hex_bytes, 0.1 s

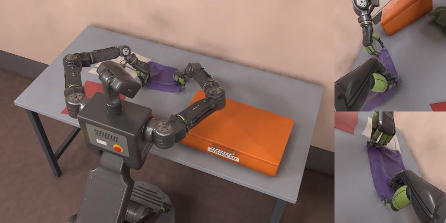R 37 1532 1588, -2 100 -1, -56 0 83, 36, tips 15 21 124, 21 72 125, 4 72 125, -13 73 122, -28 74 109. L -164 1521 1617, 2 100 -5, -98 3 20, 0, tips 15 -38 125, 20 -50 125, 4 -48 125, -13 -47 122, -28 -49 109. Base. Camera 1562, -2 74 67, 100 2 0

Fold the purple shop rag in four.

80180B82A8008008009F4800800800800800800800800800800800800800800800800800800800800800FFF800800800800800800800800800800800800800800800800800800
